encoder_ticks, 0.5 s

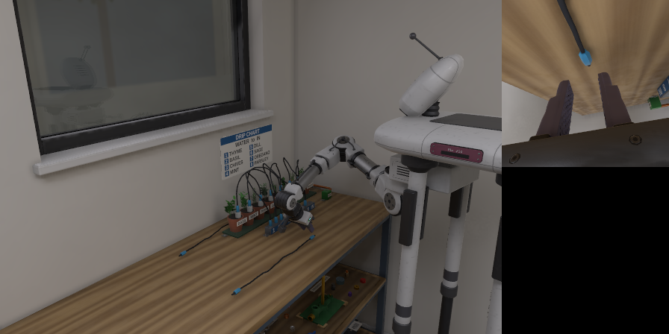R joints 21 109 -107 122 96 -108 -3, 598 95 925, 11 -66 -75, 99 16 1, 29. Torso joints 646. Base. Camera -487 1255 1660, 75 -60 -28, -63 -77 -3
2287,3287,831,3431,3138,822,2014,29,646,0,0,2048

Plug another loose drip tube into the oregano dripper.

2263,3286,796,3440,3108,816,2007,29,645,0,0,2048
